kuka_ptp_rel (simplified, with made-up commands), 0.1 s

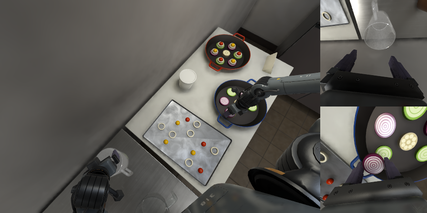R joints 64 91 -123 104 -32 -11 -75, 196 -539 1080, 0 0 -100, -15 -99 0, 60. L joints -19 -9 -7 144 -48 -105 46, 335 144 1291, 42 0 -91, 0 100 0, 94. Torso joints 786. Base. Head -35 69. Camera 206 -32 1894, 30 -21 -93, -57 -82 0

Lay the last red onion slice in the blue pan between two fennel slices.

R: PTP_REL {A1 -1.18, A2 1.42, A3 -0.31, A4 -2.09, A5 1.65, A6 2.41, A7 -2.50}
R: GRIP(57.3)
